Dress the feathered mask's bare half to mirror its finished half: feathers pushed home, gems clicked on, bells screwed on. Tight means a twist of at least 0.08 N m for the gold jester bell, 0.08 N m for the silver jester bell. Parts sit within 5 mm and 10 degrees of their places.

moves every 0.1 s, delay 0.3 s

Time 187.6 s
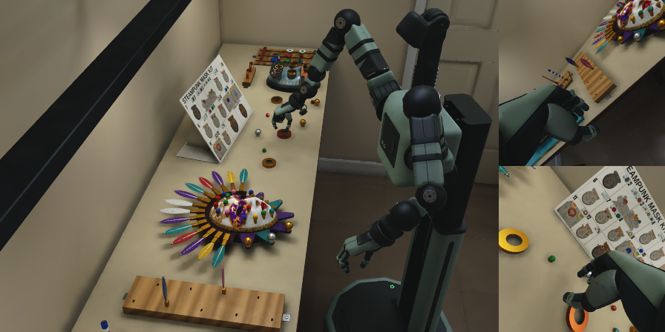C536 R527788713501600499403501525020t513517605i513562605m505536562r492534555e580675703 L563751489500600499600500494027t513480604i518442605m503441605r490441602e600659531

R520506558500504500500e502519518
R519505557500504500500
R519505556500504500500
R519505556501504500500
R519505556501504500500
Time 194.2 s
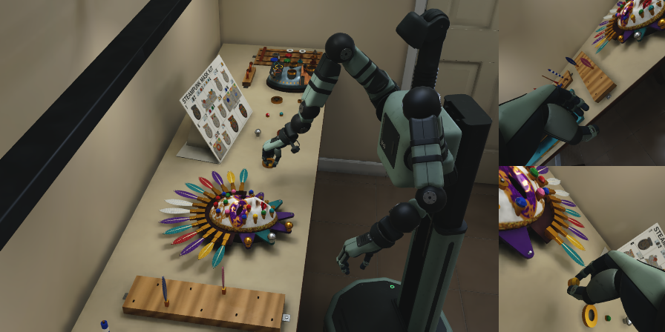C536 R514783639500600501403500522004t513529605i513553605m505538554r492535549e566671639 L563751488500600500600500494027t513480604i518442605m503441605r490441602e600659531

R488495451500498500500e487517492
R490498460500498500500e486518493
R494505476e488517494
R498511490e489516497
R500509498499499501500
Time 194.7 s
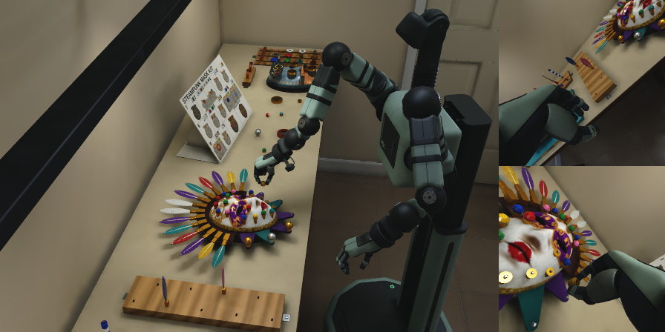C536 R507779609500600501402500518004t513529605i513553605m505538554r492535549e563677634 L563751488500600500600500494027t513480604i518442605m503441605r490441602e600659531

hold
hold
R501499501
hold
hold
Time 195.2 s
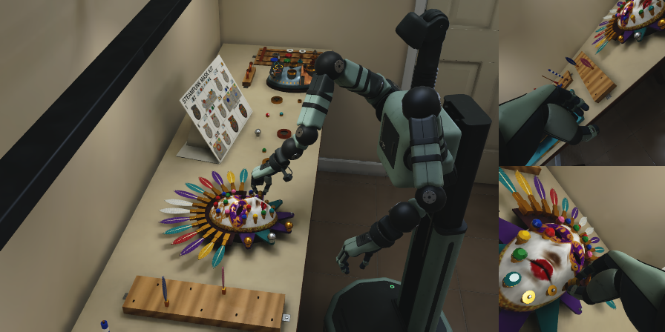C536 R505783602500600500401500517004t513529605i513553605m505538554r492535549e558682633 L563751489500600500600500494027t513480604i518442605m503441605r490441602e600659531

R501500502
R501500503
hold
R501499502
hold
hold
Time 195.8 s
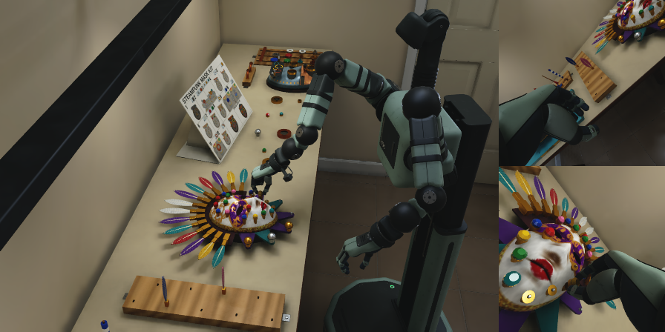C536 R505783602499600500401499517004t513529605i513553605m505538554r492535549e558682633 L563751488500600500600500494027t513480604i518442605m503441605r490441602e600659531

R501500501
R501502502
R501504502
R502504502
R501504501
R501504501
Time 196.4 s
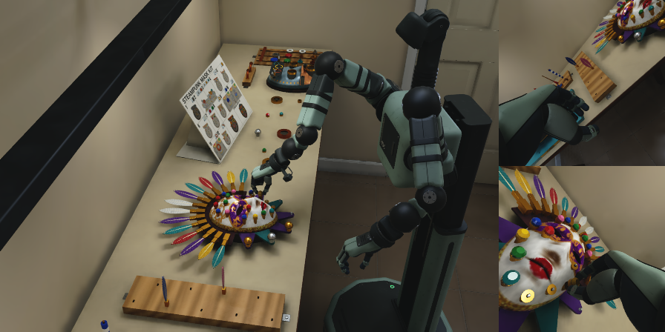C536 R505783603499600500401499517004t513529605i513553605m505538554r492535549e558683633 L563751488500600500600500494027t513480604i518442605m503441605r490441602e600659531

hold
R501501501
hold
hold
R501500501500501500500t501506498i501494498r500501499
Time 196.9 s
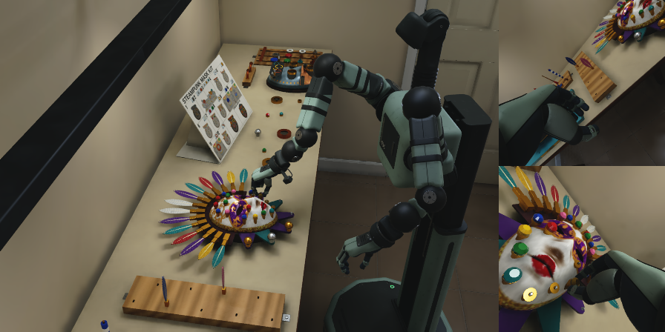C536 R505785603499600500401499517004t513529605i513553605m505538554r492535549e557684633 L563751488500600500600500494027t513480604i518442605m503441605r490441602e600659531

R501500501500502500500t500502500i500498500r500501500
R501500501500502500500t500499500i500501500r500499500
Rr500499501
Rt500499500i500501500
R500499501i500501500
R500496501t500497500i500503500
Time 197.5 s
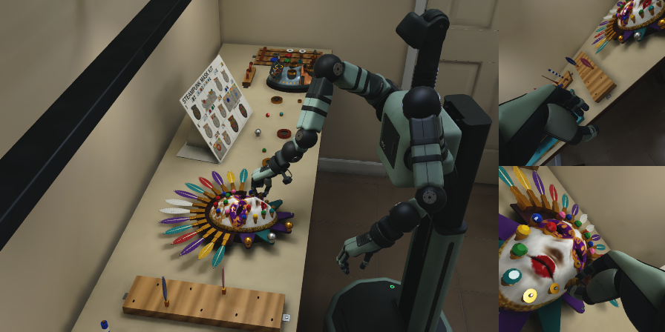C536 R505785603499600500402499519005t513528605i513554606m505538554r492535548e557684632 L563751488500600500600500494027t513480604i518442605m503441605r490441602e600659531

R500492501t500491499i500507500m500500502r500500502
R501490501500499499500t500490499i500506500r500500504
R501491501500498499500t500494500i500503500m500499506r500499505
R500494501t500498500m500499506
Rt500501500r500500503
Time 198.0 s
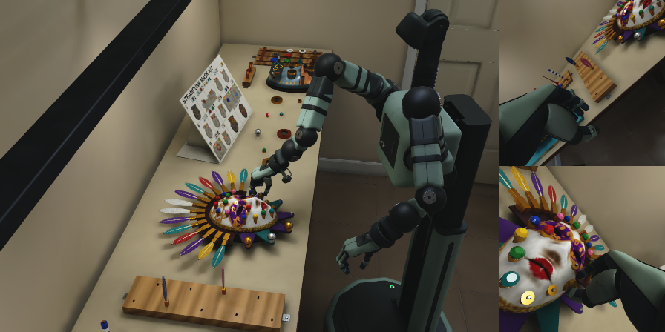C536 R505784603500600500402500519013t513522605i513559606m505538555r492534550e558683632 L563751489500600500600500494027t513480604i518442605m503441605r490441602e600659531

R501499501m500500502
Rm500500501
Rm500500501
hold
Rt500503500i500496500
R501500502499501501500t500505500i500494500
Ri500494500
R501500501500500500500t500504500i500494500
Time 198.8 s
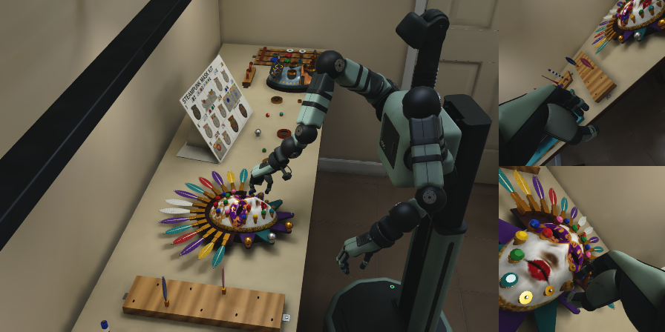C536 R505782603500600500401500517017t513519604i513560606m505536562r492534555e559682633 L563751488500600500600500494027t513480604i518442605m503441605r490441602e600659531

Rt500504500i500494500
R501500501500499500500t500504500i501494500
Rt500504500
R501500501500499500500t499504500i500497500
R501501501t500501500
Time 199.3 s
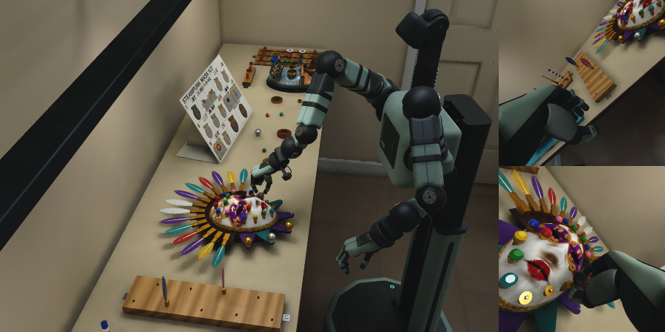C536 R505782603500600500402500518007t513524604i513553606m505536562r492534555e559682633 L563751489500600500600500494027t513480604i518442605m503441605r490441602e600659531

R501502501t500505499i500494498r500500499
R501503501t500502500i500499500r500499500
R502504501t500502500
R503506501i500501500r500500501
R503508501i500501500
